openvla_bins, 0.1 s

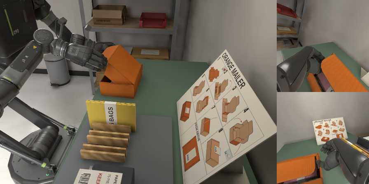R -156 -128 831, 59 31 75, 74 16 -65, 34, tips 15 22 124, 21 71 125, 4 71 125, -12 72 122, -27 74 109. L -101 -189 1057, 77 63 -11, -50 49 -71, 0, tips 15 -39 124, 21 -54 125, 4 -51 125, -12 -51 120, -26 -50 109. Base. Camera 1370, 1 -83 -56

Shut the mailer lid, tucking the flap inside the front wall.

131 114 133 116 111 119 122 128 123 128 128 132 128 128 133 128 128 133 128 128 132 128 128 128 128 128 128 128 0 128 128 128 128 128 128 128 128 128 128 128 128 127 128 128 128 128 128
